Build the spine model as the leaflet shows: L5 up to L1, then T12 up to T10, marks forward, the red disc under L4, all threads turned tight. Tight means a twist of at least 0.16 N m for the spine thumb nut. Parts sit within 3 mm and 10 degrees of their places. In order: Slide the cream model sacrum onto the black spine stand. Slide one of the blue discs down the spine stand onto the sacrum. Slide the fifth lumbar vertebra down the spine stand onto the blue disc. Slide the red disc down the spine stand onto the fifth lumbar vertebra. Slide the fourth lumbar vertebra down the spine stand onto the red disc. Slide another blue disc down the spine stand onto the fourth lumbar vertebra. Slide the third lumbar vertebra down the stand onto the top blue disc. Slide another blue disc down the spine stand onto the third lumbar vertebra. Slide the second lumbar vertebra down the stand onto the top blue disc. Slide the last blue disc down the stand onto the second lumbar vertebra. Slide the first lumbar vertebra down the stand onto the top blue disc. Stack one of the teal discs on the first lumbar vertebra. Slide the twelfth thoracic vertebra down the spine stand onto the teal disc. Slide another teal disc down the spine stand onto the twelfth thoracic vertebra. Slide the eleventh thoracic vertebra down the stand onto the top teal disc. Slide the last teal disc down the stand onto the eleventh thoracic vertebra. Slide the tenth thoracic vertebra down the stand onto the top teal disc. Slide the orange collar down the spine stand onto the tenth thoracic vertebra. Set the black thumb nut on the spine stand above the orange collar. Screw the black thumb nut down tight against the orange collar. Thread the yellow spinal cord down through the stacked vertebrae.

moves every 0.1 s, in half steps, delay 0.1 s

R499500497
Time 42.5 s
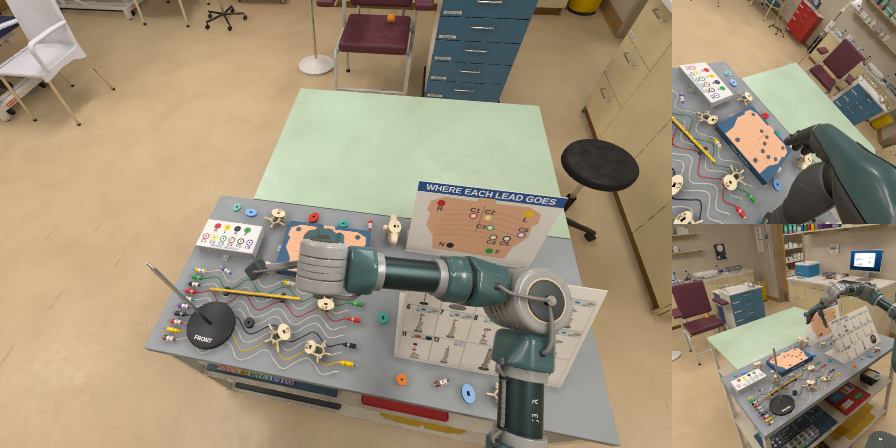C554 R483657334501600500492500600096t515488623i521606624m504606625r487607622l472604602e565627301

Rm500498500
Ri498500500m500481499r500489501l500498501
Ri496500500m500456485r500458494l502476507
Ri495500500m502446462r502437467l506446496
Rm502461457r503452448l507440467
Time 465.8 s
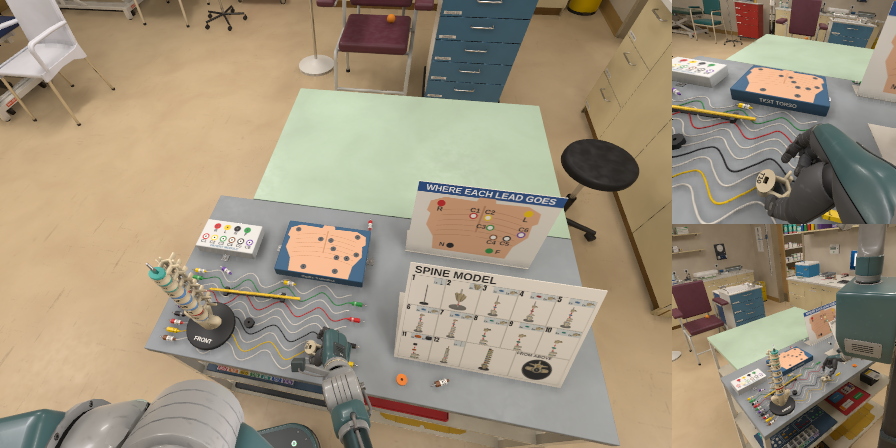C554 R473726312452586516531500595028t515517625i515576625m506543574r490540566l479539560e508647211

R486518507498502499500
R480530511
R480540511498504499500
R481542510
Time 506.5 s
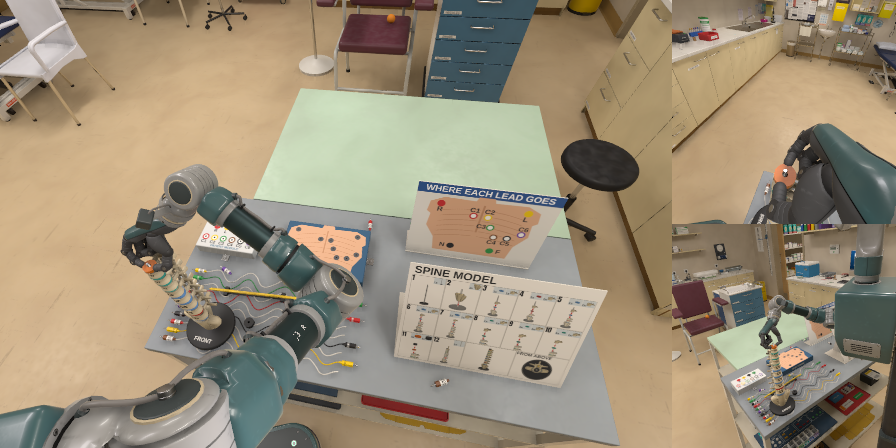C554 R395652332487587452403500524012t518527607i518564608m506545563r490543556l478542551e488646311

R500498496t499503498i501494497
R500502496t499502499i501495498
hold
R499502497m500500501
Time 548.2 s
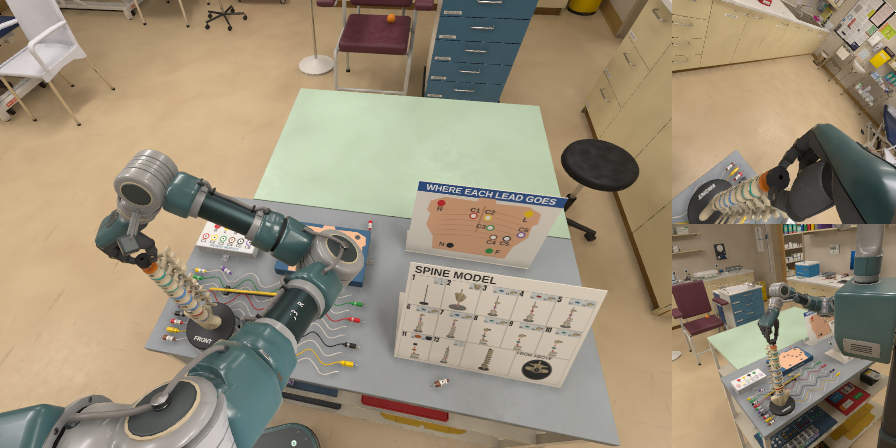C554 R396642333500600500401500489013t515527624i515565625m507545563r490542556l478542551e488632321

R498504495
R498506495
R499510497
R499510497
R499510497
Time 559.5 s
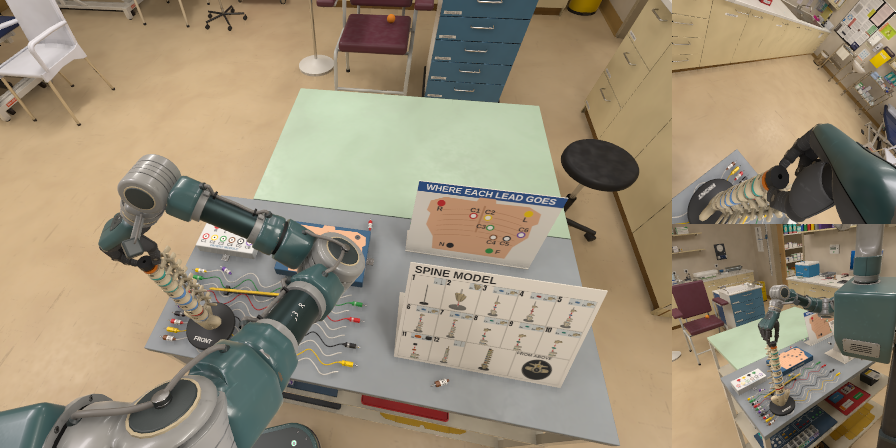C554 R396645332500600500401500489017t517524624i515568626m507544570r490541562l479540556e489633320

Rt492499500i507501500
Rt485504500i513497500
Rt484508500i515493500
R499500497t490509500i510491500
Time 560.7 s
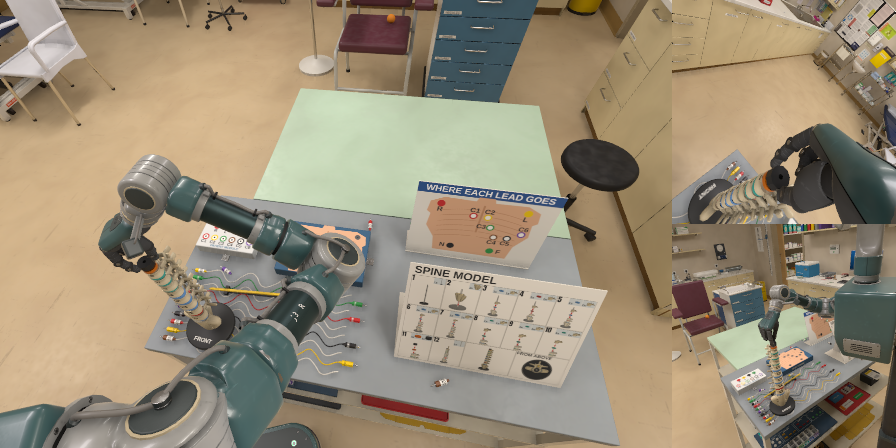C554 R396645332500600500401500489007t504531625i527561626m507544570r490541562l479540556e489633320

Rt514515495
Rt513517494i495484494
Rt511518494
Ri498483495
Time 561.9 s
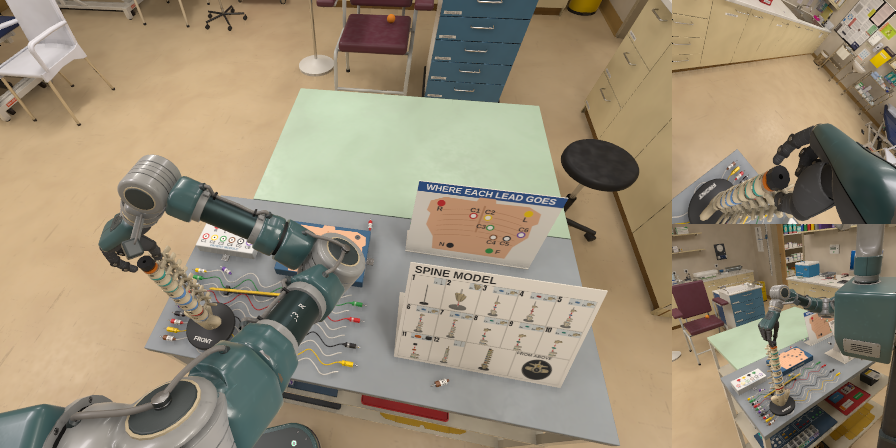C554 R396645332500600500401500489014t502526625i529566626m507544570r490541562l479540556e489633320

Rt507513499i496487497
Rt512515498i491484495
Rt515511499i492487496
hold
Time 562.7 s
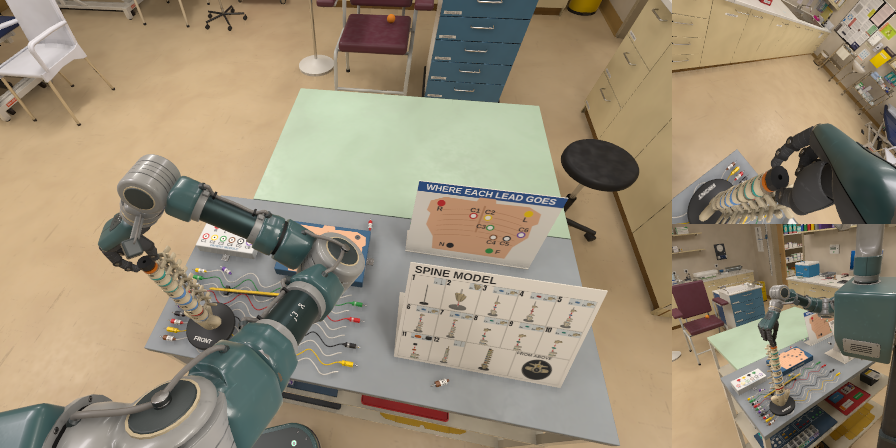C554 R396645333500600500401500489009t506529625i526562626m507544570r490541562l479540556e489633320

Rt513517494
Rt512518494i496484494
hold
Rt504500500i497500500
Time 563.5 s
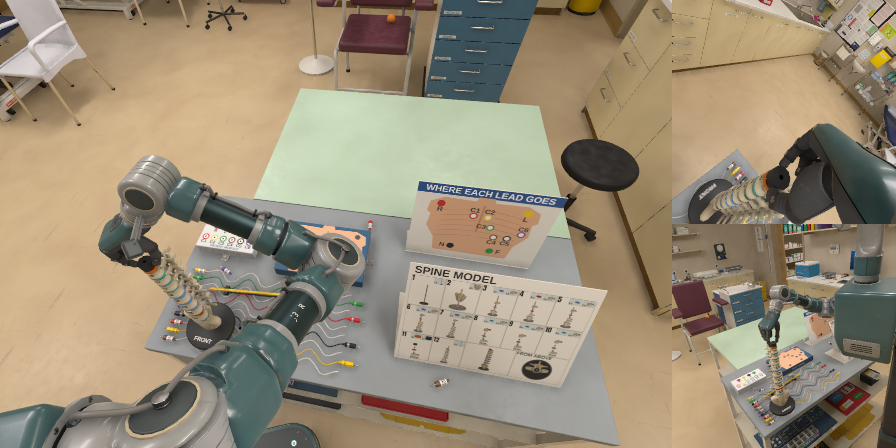C554 R396645332500600500401500489018t517523624i515568626m507544570r490541562l479540556e489633320

Rt484504500i514496500
Rt485508500i515493500
Rt492509500i508491499
Rt503512500i499489498
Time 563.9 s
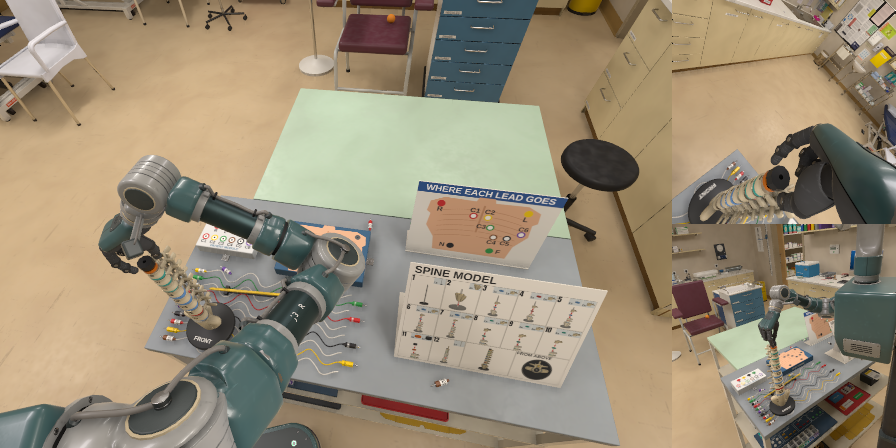C554 R396645332500600500401500489011t499528624i531564626m507544570r490541562l479540556e489633320

Rt510515499i492485496
Rt512515498i491485495
Rt514510499i493488496
Rt514510498i493488495
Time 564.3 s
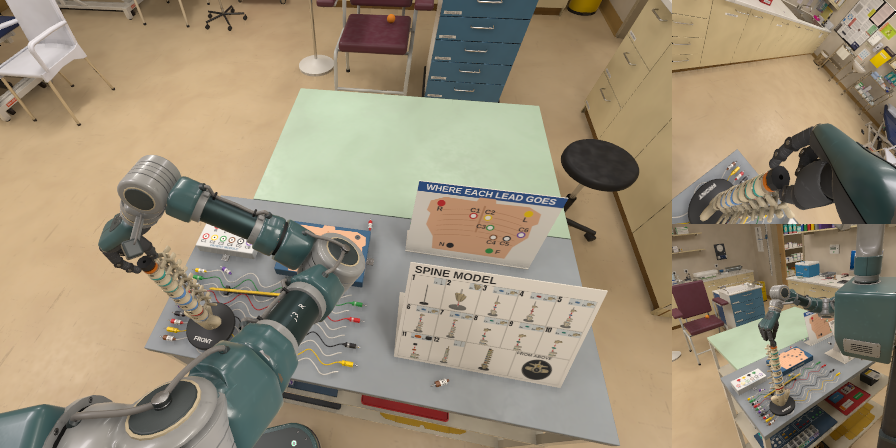C554 R396645332500600500401500489004t501533625i529559626m507544570r490541562l479540556e489633320

Rt515511497
Rt515513496i493487494
Rt515514495i493486494
Rt514516495i493485494
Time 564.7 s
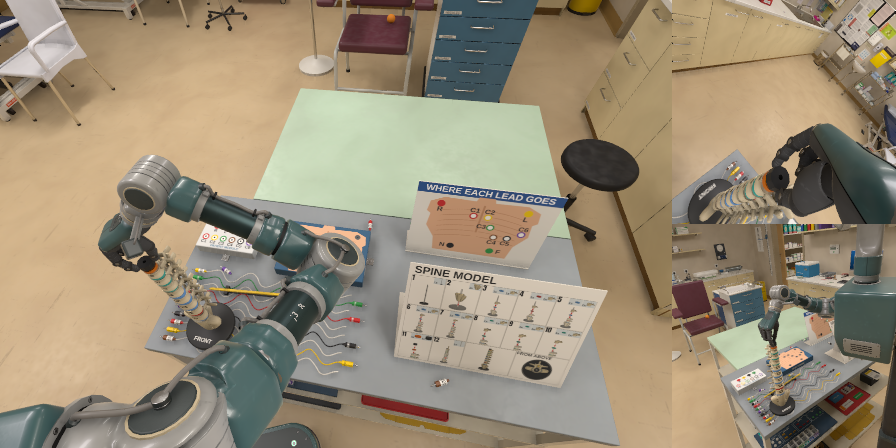C554 R396645332500600500401500489010t506529625i525562626m507544570r490541562l479540556e489633320

Rt513517494i495484494
Rt511519494i497483494
hold
Rt503500500i498502500
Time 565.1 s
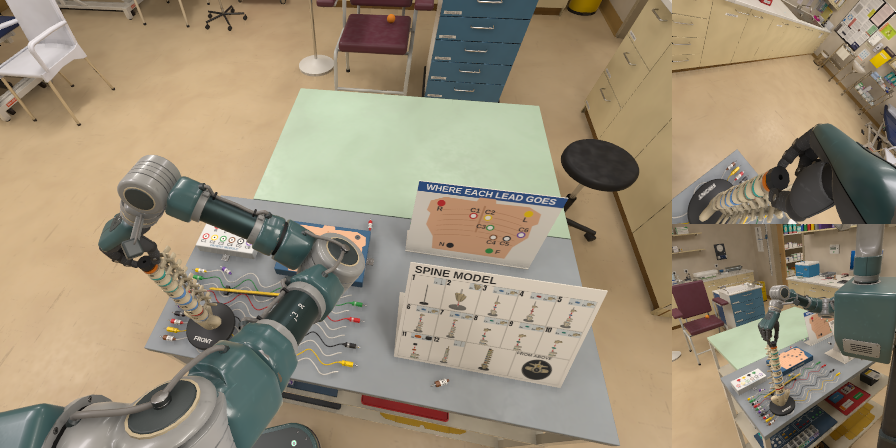C554 R396645333500600500401500489014t515526625i516565626m507544570r490541562l479540556e489633320

Rt502497500i499505500
Rt500497500
Rt494498499i506501499
Rt487502500i513497500
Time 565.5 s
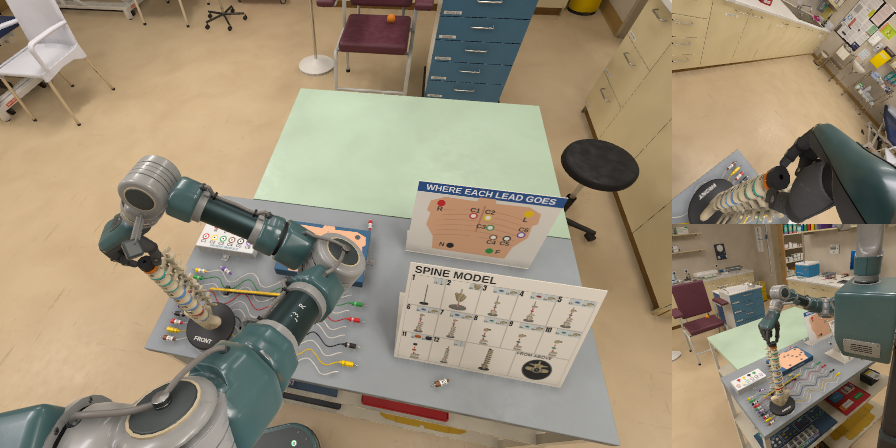C554 R396645332500600500401500489019t516523625i515569626m507544570r490541562l479540556e489633320

Rt484507500i516493500
Rt488509500i511492500
Rt498511500i502491499
Rt508514499i494487497
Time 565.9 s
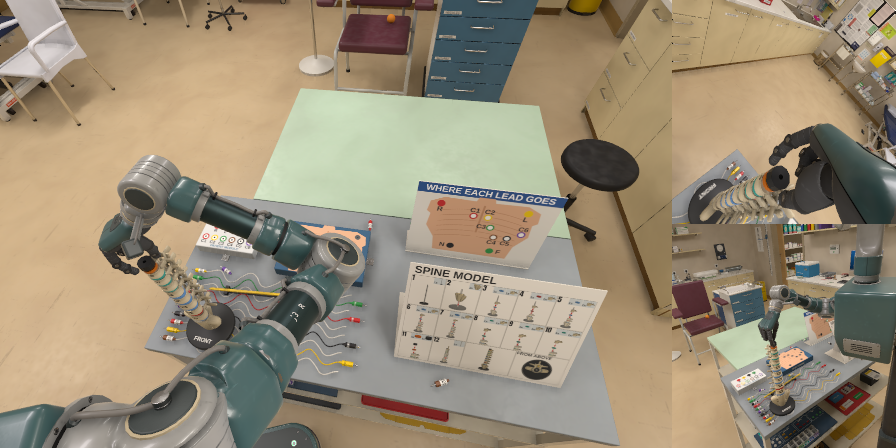C554 R396645332500600500401500489008t499530625i532562626m507544570r490541562l479540556e489633320

Rt512515497i491484495
Rt514510499i492488496
Rt514510498
Rt514511498i493488495
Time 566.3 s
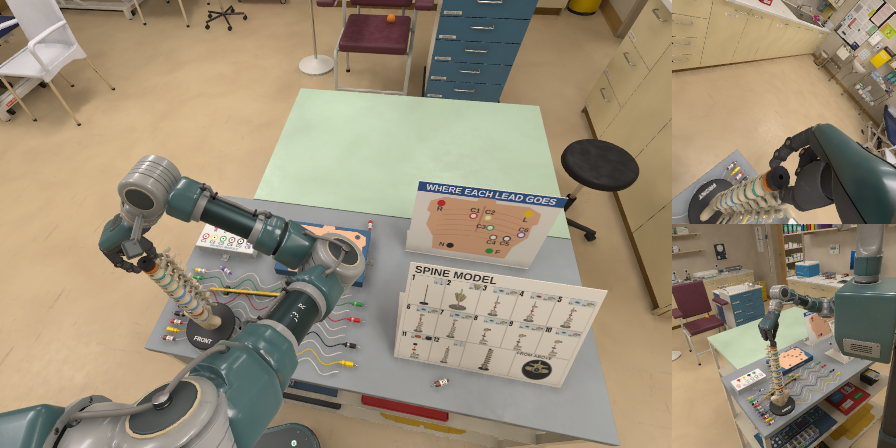C554 R396645332500600500401500489005t502532625i528559626m507544570r490541562l479540556e489633320

Rt514513496i494487494
Rt514514496i493487494
Rt514515495i493486494
Rt513517494i494485494
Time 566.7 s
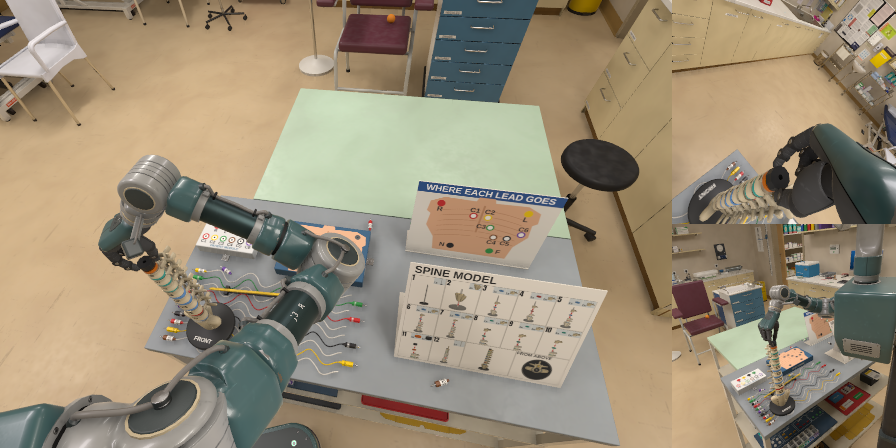C554 R396645332500600500401500489011t508528625i523563626m507544570r490541562l479540556e489633320

Rt511518494
Rt509519494
Rt503500499i498501500
Rt502497499i498504500
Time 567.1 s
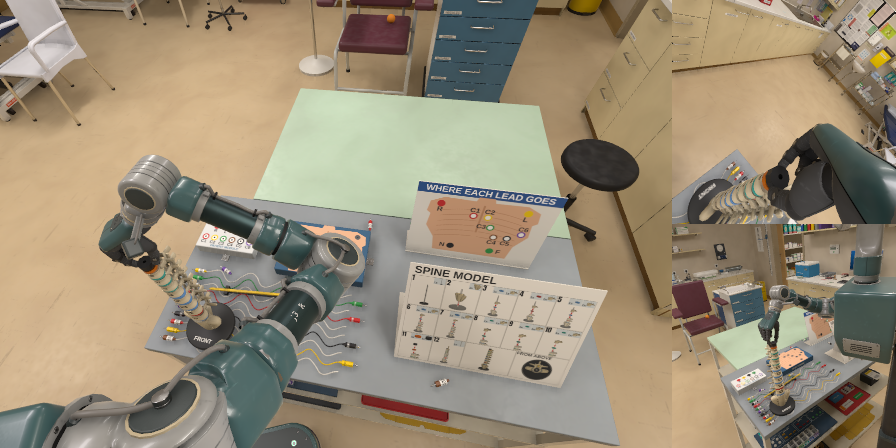C554 R396645333500600500401500489013t516527625i516565626m507544570r490541562l479540556e489633320

Rt501496500i498504500
Rt496497500i503503500
Rt489500500i510500500
Rt484505500i515495500
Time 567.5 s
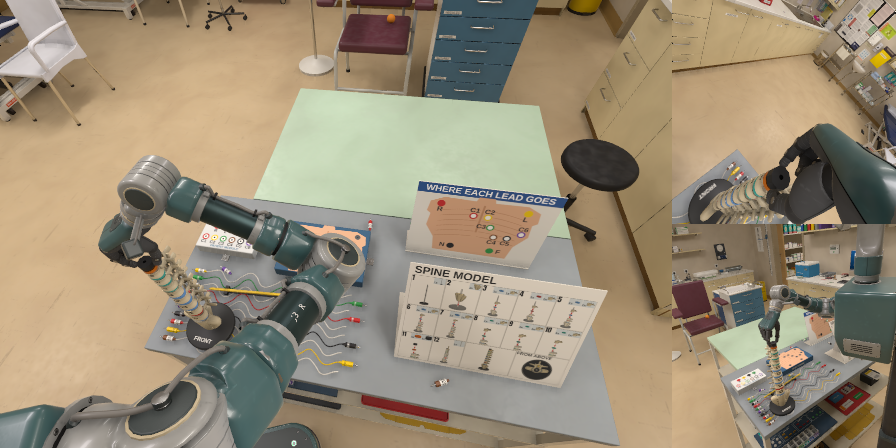C554 R396645332500600500401500489019t514523624i517569626m507544570r490541562l479540556e489633320

Rt485508500i514492500
Rt494510500i506491499
Rt504513499i497488497
Rt512516498i492485495
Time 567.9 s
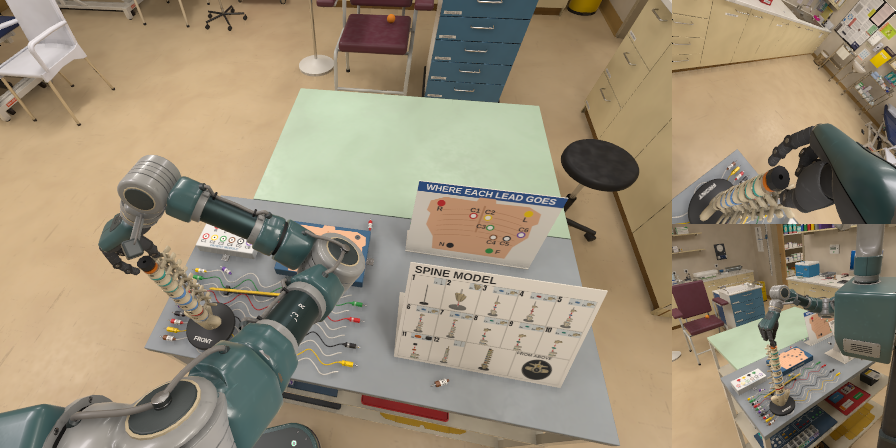C554 R396645332500600500401500489006t499532624i532560625m507544570r490541562l479540556e489633320

Rt515511499i492487496
hold
R497500497t514511498i492487495
Rt514512497i492487494
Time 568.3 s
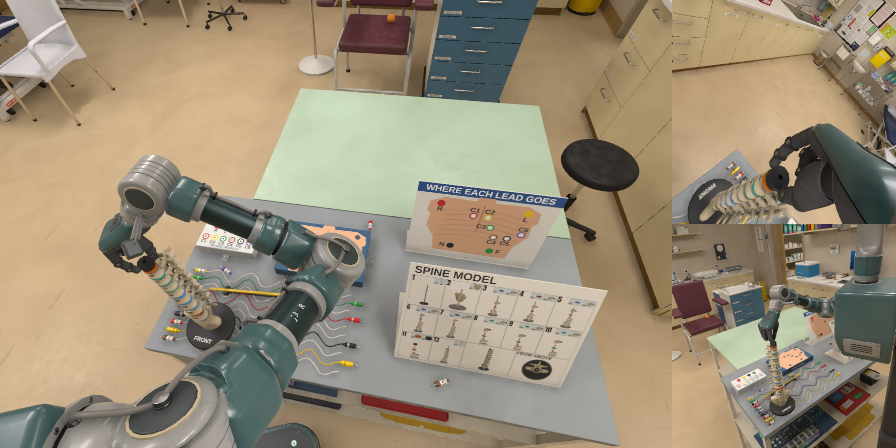C554 R396645332500600500401500489006t503531625i529560626m507544570r490541562l479540556e489633320

Rt514513496i492486494
Rt515515495i493486494
Rt515517495i494485494
Rt513518494i496484494
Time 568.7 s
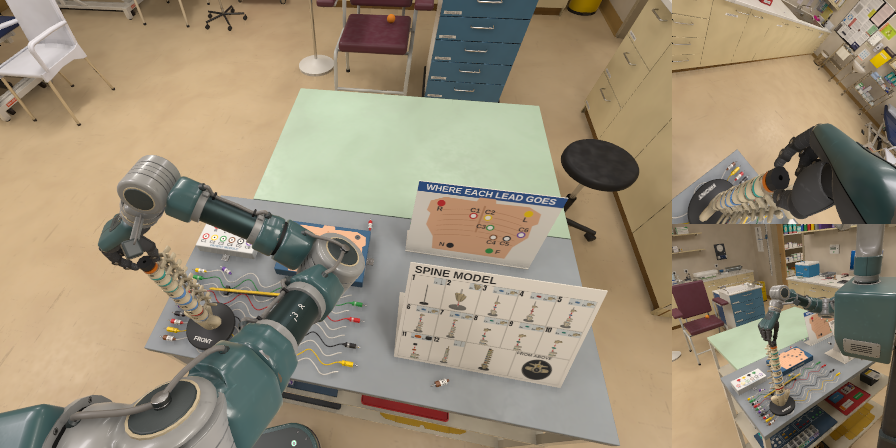C554 R396645332500600500401500489013t511527625i520564626m507544570r490541562l479540556e489633320

Rt510519494i498483494
Rt503501499i498500500
Rt501498499i498502500
Rt500496499i499504500
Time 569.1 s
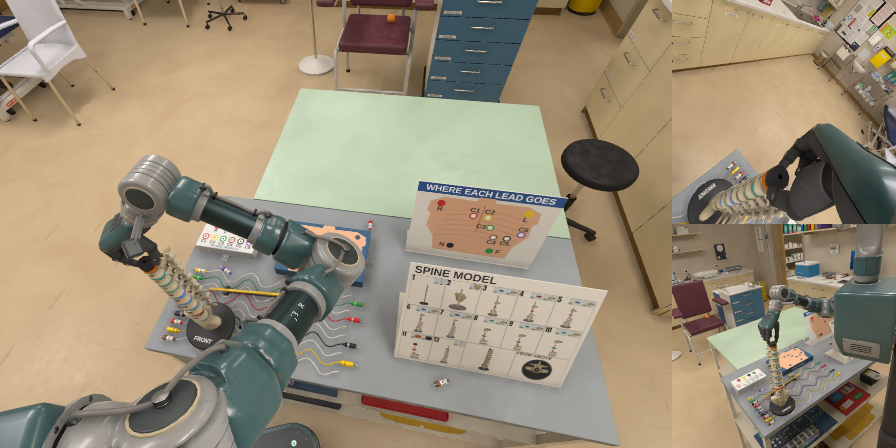C554 R396645332500600500401500489015t517525624i515567626m507544570r490541562l479540556e489633320

Rt498497500i501503500
Rt492499500i508501500
Rt485504500i513497500
Rt484508500i515493500
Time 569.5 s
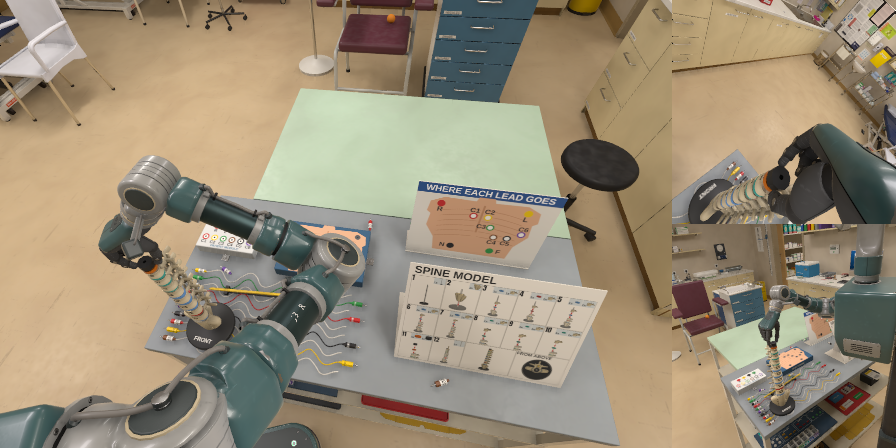C554 R396645332500600500401500489019t511523624i520569626m507544570r490541562l479540556e489633320

Rt490509500i509492499
Rt501511500i501490498
Rt509514498i493486496
Rt512515497i491484495
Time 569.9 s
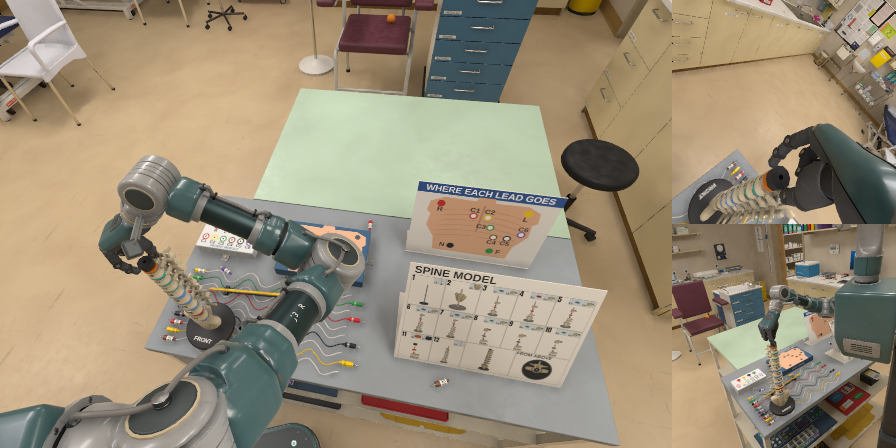C554 R396645332500600500401500489004t500533624i531559625m507544570r490541562l479540556e489633320

Rt514510499i493488496
Rt514510499
Rt515511498i493488495
Rt515512496
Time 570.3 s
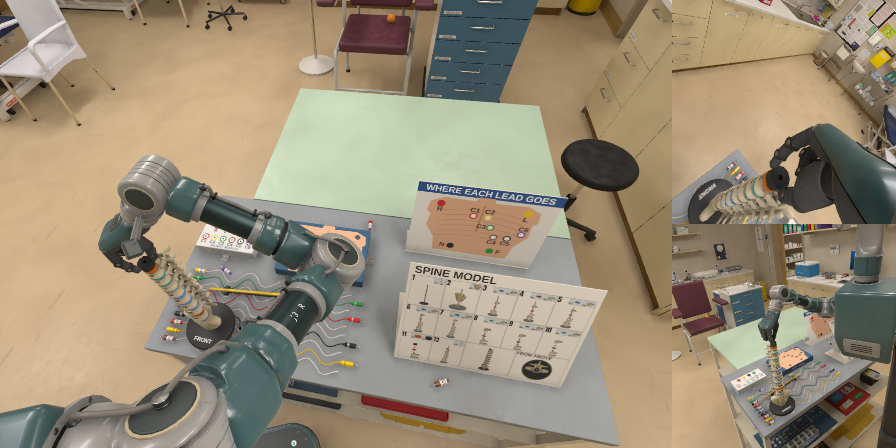C554 R396645332500600500401500489005t502532625i528559626m507544570r490541562l479540556e489633320

Rt515514496i492487494
Rt515515495i493486494
Rt514517495i494485494
Rt512518494
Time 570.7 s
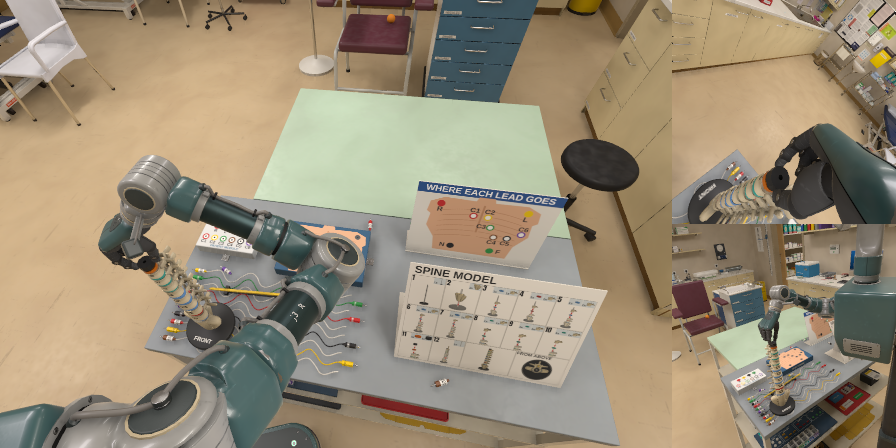C554 R396645332500600500401500489012t510527625i520564626m507544570r490541562l479540556e489633320

Ri499483495
Rt504500499i498501500
Rt502497500i498504500
Rt501497499i499504499
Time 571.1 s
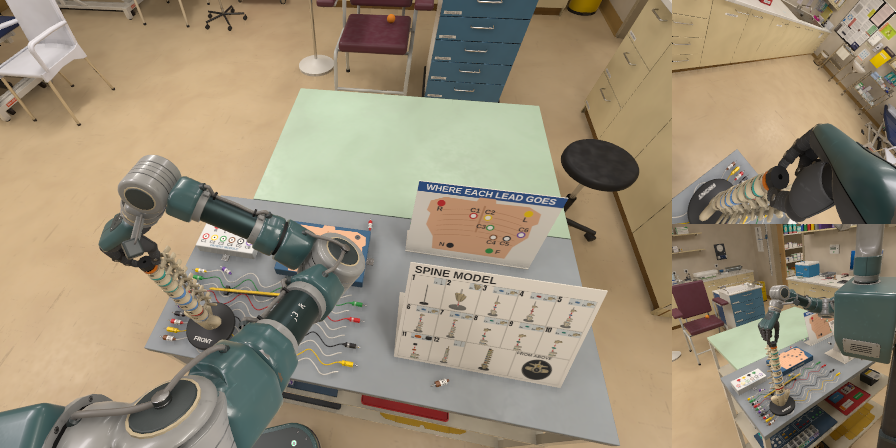C554 R396645332500600500401500489015t516525624i515566626m507544570r490541562l479540556e489633320

Rt495498500i504502500
Rt487501500i511499500
Rt483506500i515494500
Rt486508500i513492500
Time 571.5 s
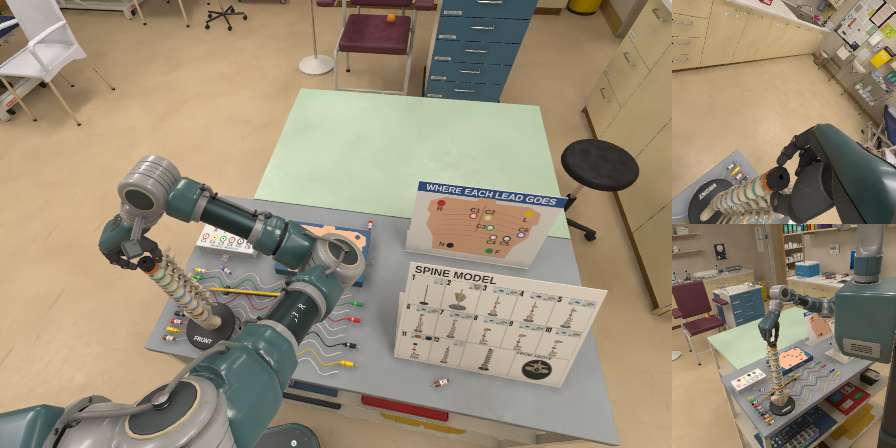C554 R396645332500600500401500489018t507524624i523568626m507544570r490541562l479540556e489633320

Rt496510500i504491499
Rt507513499i496487497
Rt513516498i491484495
Rt515510499i493488496
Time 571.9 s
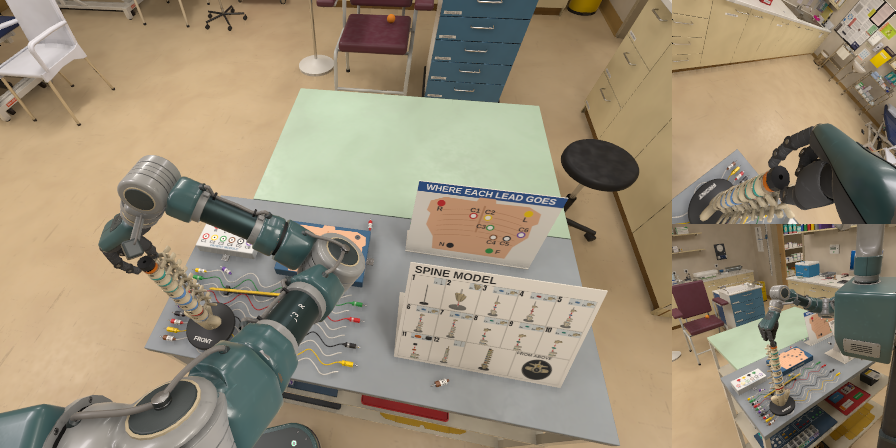C554 R396645332500600500401500489003t500534624i531558625m507544570r490541562l479540556e489633320

Ri493488496
Rt514510498i492488495
Rt514512496i492487494
Rt514514496i493487494
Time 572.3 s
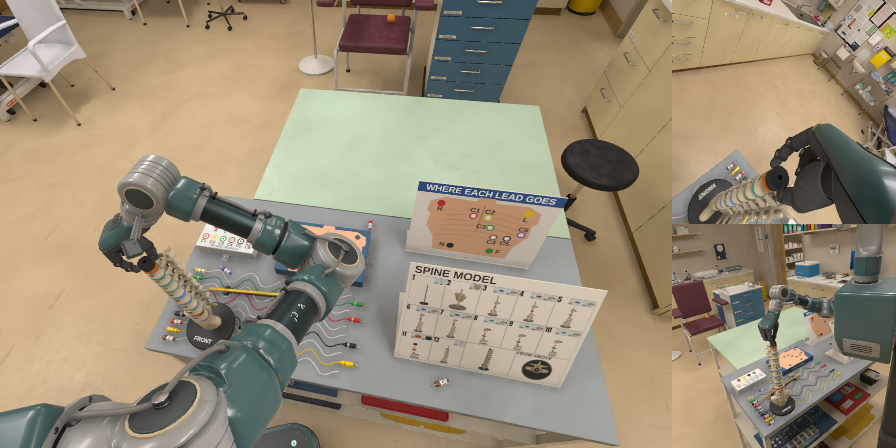C554 R396645332500600500401500489007t504530625i527561626m507544570r490541562l479540556e489633320

Rt514515495i494486494
Rt513517494i494485494
Rt512518494i495484494
hold
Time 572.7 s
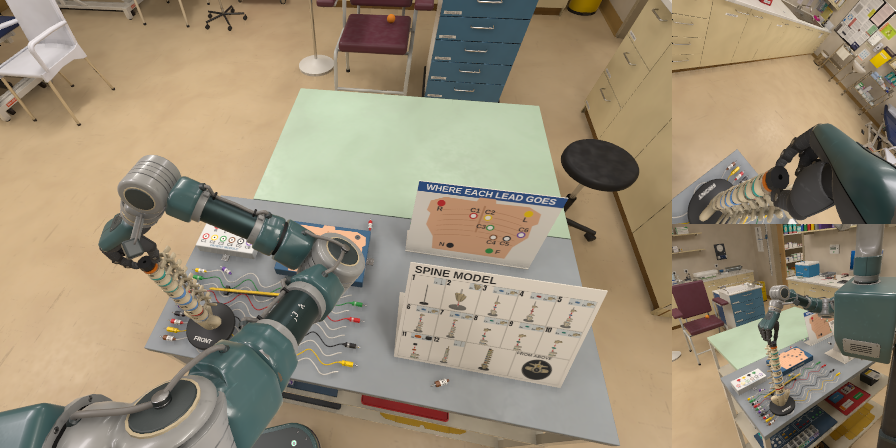C554 R396645332500600500401500489013t513527625i517564626m507544570r490541562l479540556e489633320

Rt504500500i498501500
Rt502497499i499503500
Rt501496499i499504500
Rt497497500i502503500
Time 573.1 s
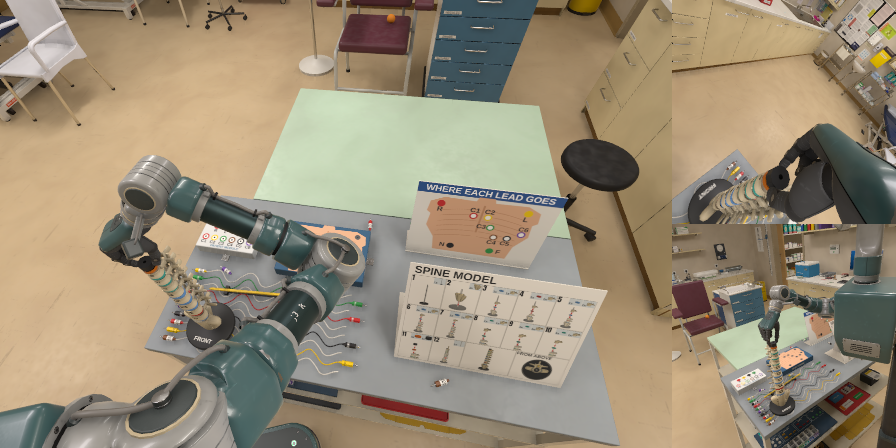C554 R396645332500600500401500489016t517525624i515567626m507544570r490541562l479540556e489633320

Rt490500500i509501500
Rt484505500i514496500
Rt485508500i515492500
R499500497t492509500i508491499
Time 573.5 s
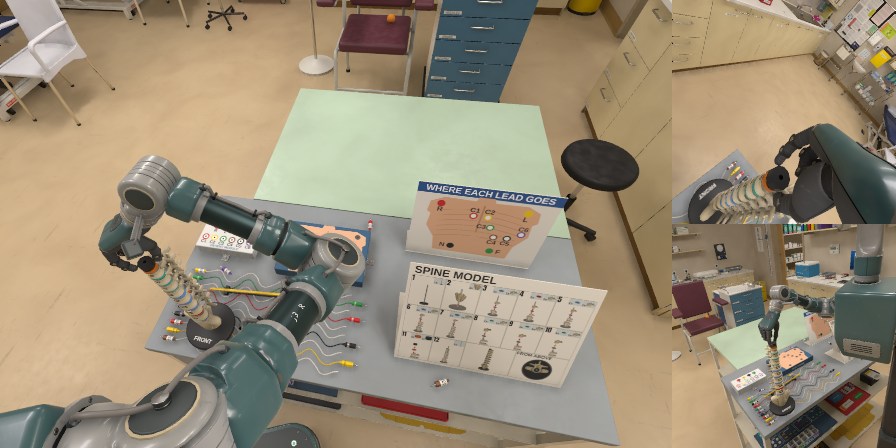C554 R396645332500600500401500489015t504525624i527567626m507544570r490541562l479540556e489633320

Rt503511500i499489498
Rt510515498i492485496
Rt513515498i491484495
Rt514510499i492487496
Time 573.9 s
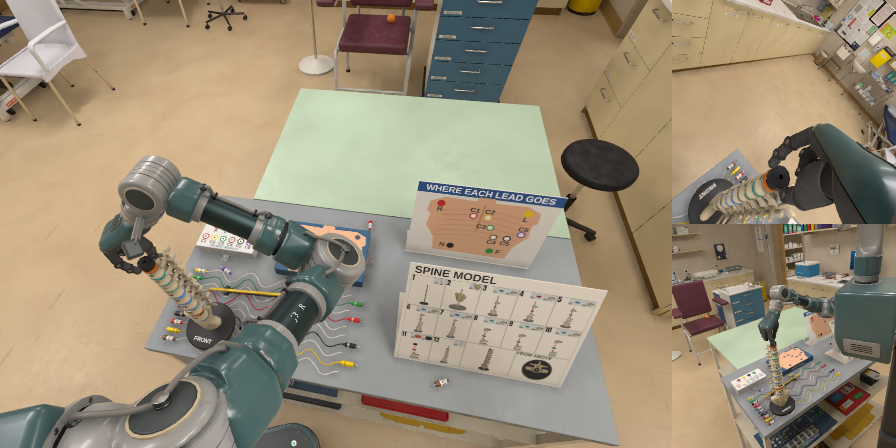C554 R396645332500600500401500489003t501533624i530559626m507544570r490541562l479540556e489633320

Rt514510498i492488495
Rt515511497i492487494
Rt515513496i493487494
Rt515515496i493486494
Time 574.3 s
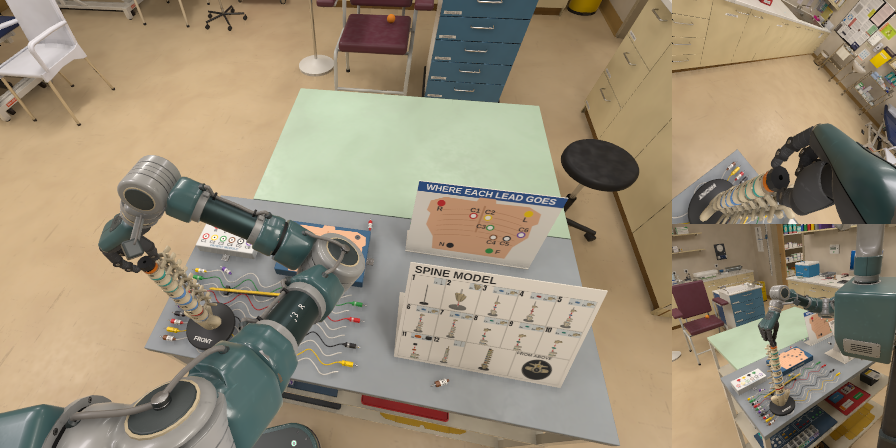C554 R396645332500600500401500489008t504530625i526561626m507544570r490541562l479540556e489633320

Rt514516495i493485494
Rt513517494i494484494
Rt510519494
Rt507519494
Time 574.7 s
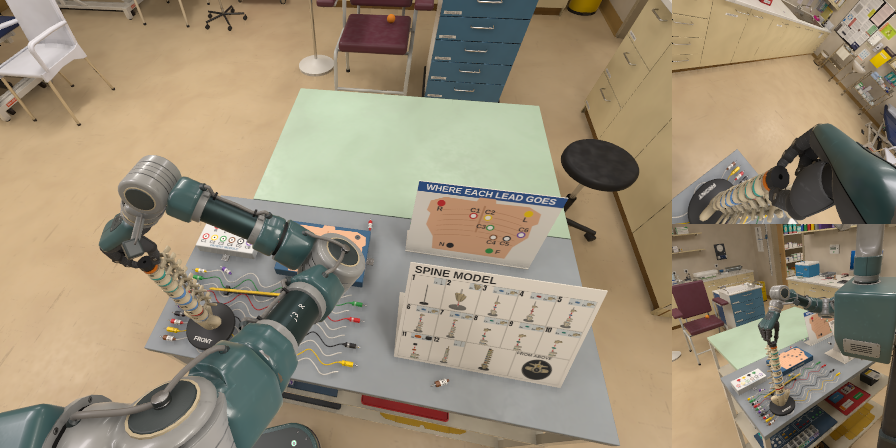C554 R396645333500600500401500489013t515527625i517565626m507544570r490541562l479540556e489633320

Rt501499500i499501500
Rt500496500i499504500
Rt499496500i500504500
R497500497t493498499i506502499
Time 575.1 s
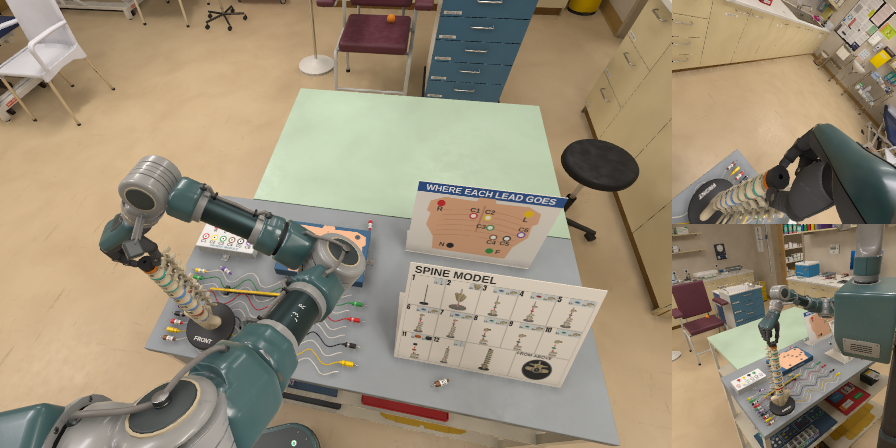C554 R396645332500600500401500489017t517524625i515568626m507544570r490541562l479540556e489633320

Rt486502500i512498500
Rt483507500i515493500
Rt488509500i511492500
Rt498510499i502490499
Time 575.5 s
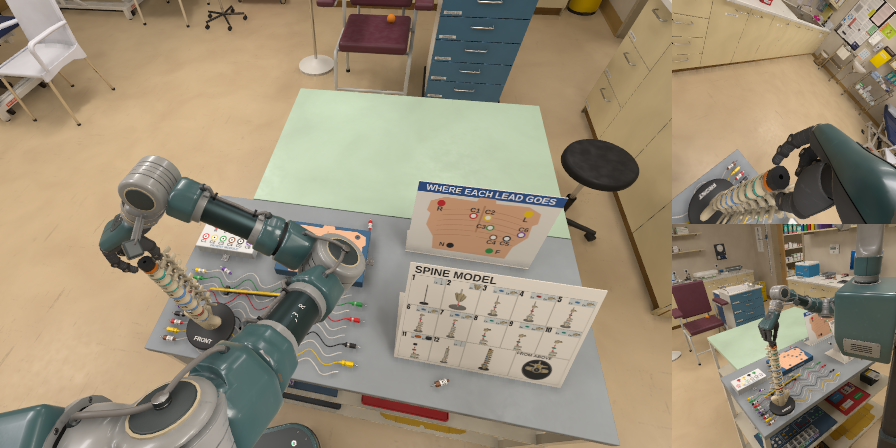C554 R396645332500600500401500489013t501527625i530565626m507544570r490541562l479540556e489633320

Rt508513499i495487497
Rt512515498i491484495
Rt514510499i492487496
Ri493488495
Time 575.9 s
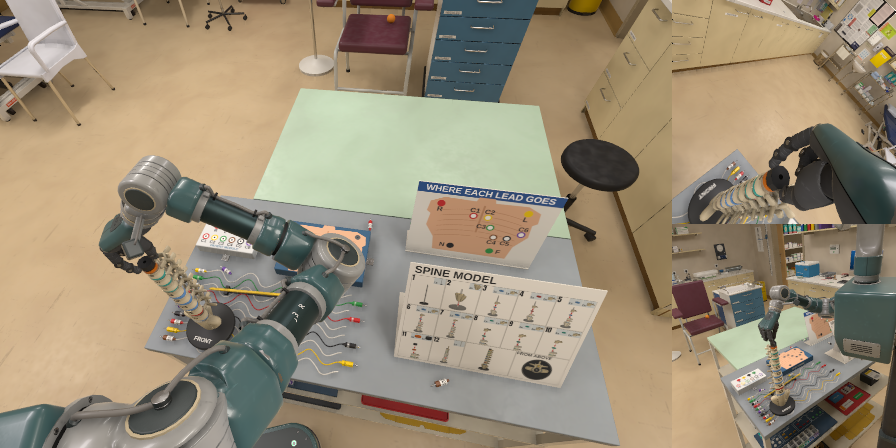C554 R396645332500600500401500489003t501533624i529559626m507544570r490541562l479540556e489633320

Rt514511498i493488495
Rt514512496i493487494
Rt515514496i493487494
Rt515515495i494486494
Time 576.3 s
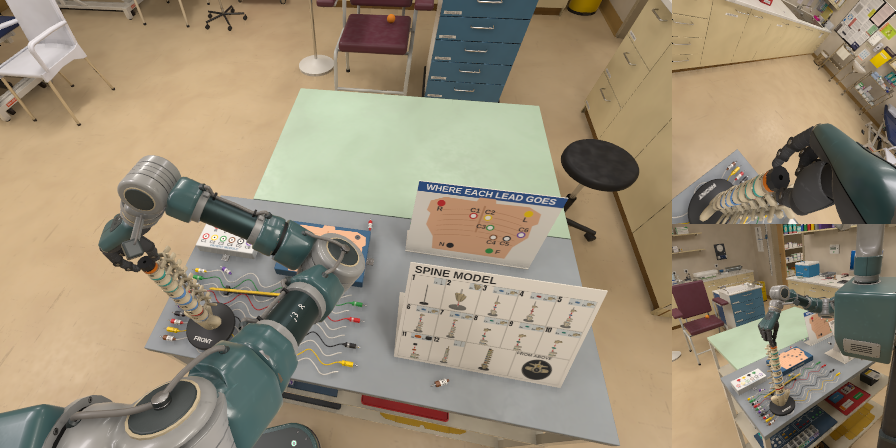C554 R396645332500600500401500489009t505529625i525562626m507544570r490541562l479540556e489633320

Ri495484494
Rt512518494i496483494
hold
Rt504500499i498501500
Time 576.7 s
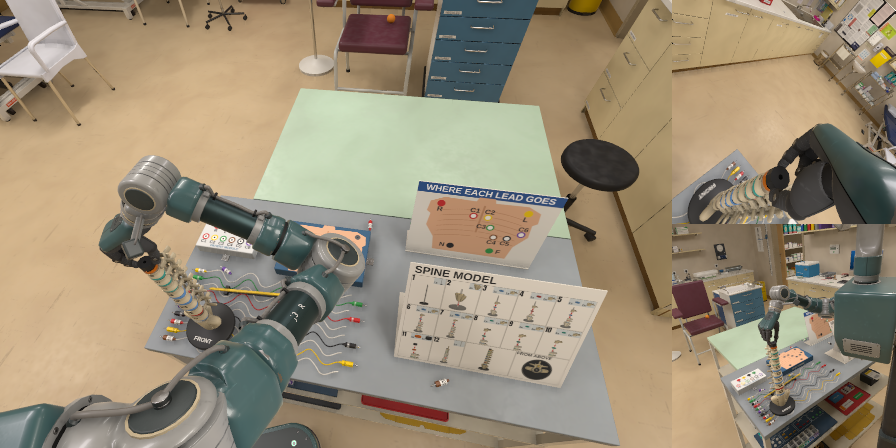C554 R396645332500600500401500489013t514526625i515565626m507544570r490541562l479540556e489633320

Rt502497499i500504500
Ri499504500
Rt496498500i503502500
Rt489501500i510499500
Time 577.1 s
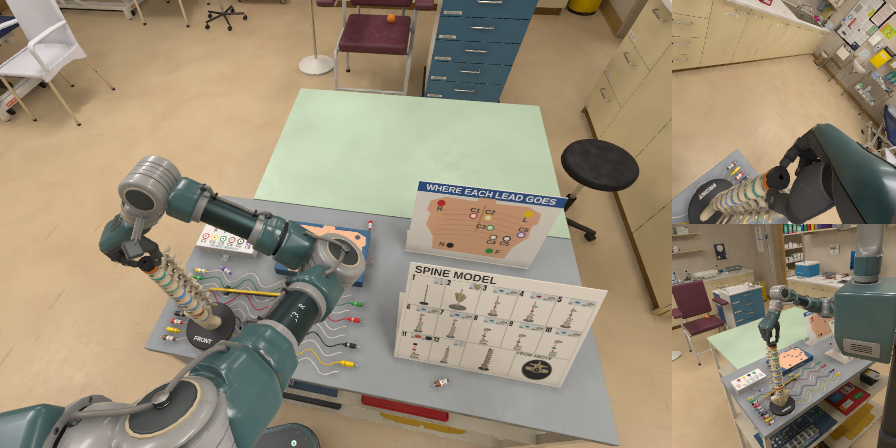C554 R396645332500600500401500489018t517523624i515569626m507544570r490541562l479540556e489633320

Rt484505500i515495500
Rt485508500i514493500
Rt493509500i506492499
Rt504512499i497488497
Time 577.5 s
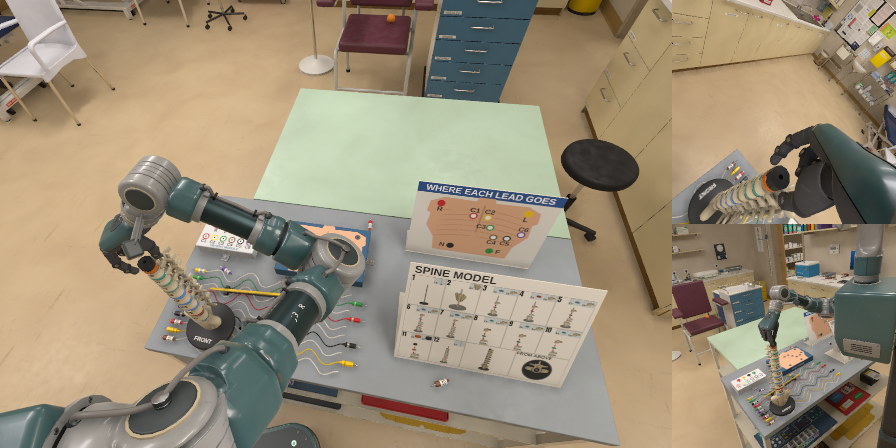C554 R396645332500600500401500489010t499528624i532563626m507544570r490541562l479540556e489633320

Rt512515498i492484495
Rt515510499
Ri493488496
Rt514510498i492488495
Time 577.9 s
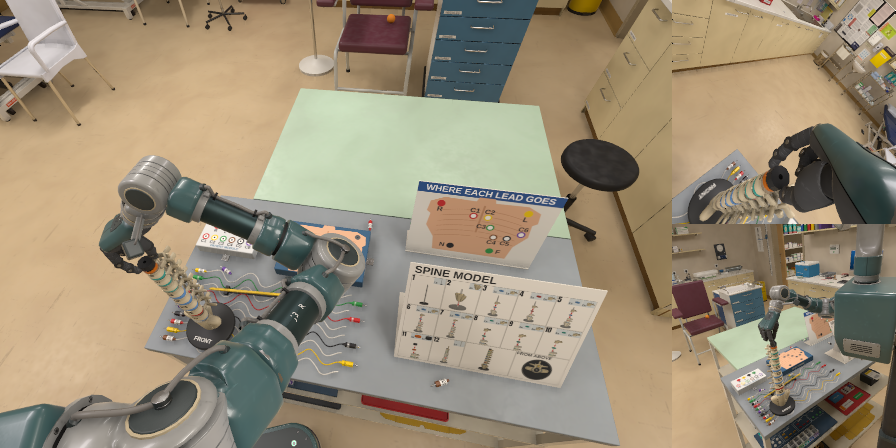C554 R396645333500600500401500489004t502533624i530559625m507544570r490541562l479540556e489633320

Rt514511497
Rt514513496i492487494
Rt514514495i493486494
Rt513516495i493486494
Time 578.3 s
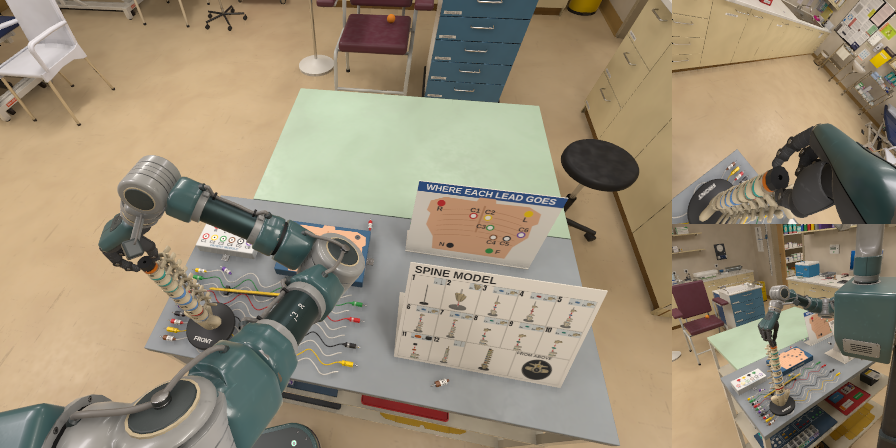C554 R396645332500600500401500489010t507529625i524562626m507544570r490541562l479540556e489633320

Rt512517494i495484494
Rt511518494
Rt505500500i498500500
Rt503498500i499503500
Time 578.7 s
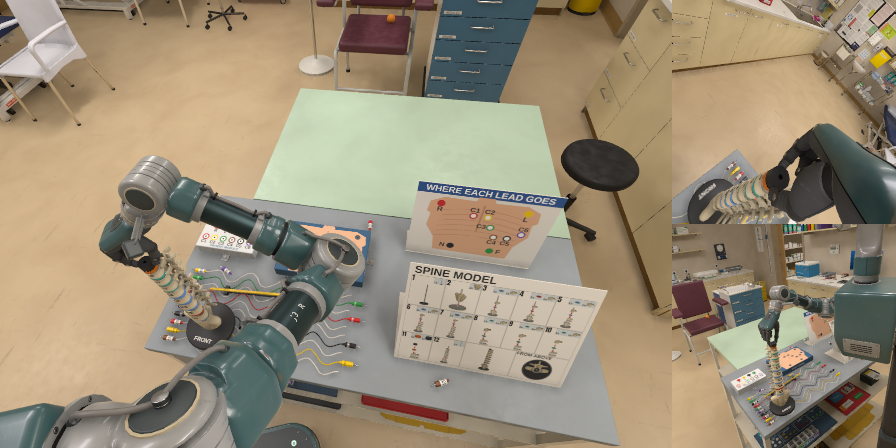C554 R396645333500600500401500489013t515526624i515565626m507544570r490541562l479540556e489633320

Rt502496500i499505500
Rt499497500i501503500
Rt491499500i507501500
Rt485504500i514497500
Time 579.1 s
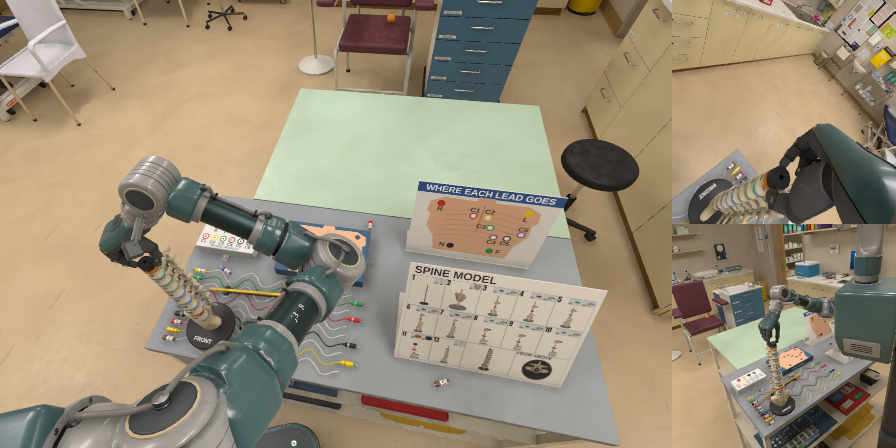C554 R396645332500600500401500489019t516523625i516569626m507544570r490541562l479540556e489633320

Rt484508500i515493500
Rt490509499i509492499
Rt500511499i500489498
Rt509514498i493486496
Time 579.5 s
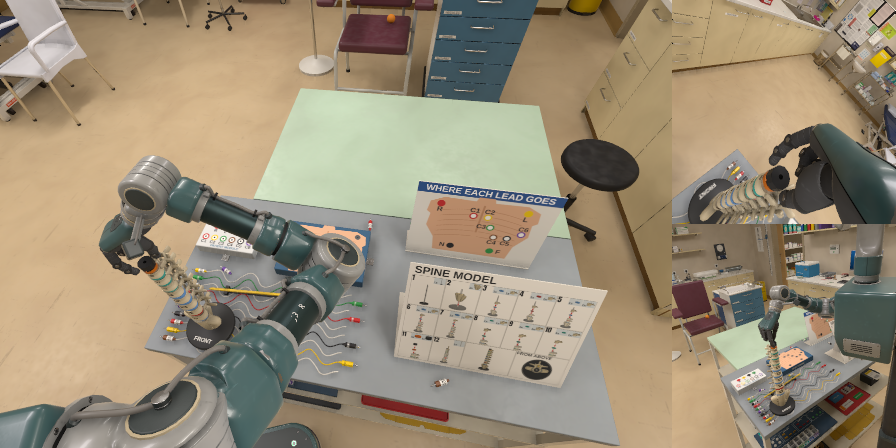C554 R396645332500600500401500489007t499531624i532561625m507544570r490541562l479540556e489633320

Rt512515498i491484495
Rt514510499i492487496
Rt514510499
Rt514511498i493487495
